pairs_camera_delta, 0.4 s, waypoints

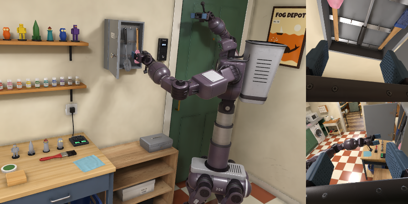R 351 -683 2063, -65 22 -73, -76 -24 61, 94. L -98 -344 1867, -48 -49 72, -86 10 -50, 94. Camera 1043, 7 -95 -29

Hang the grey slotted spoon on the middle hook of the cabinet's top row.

done
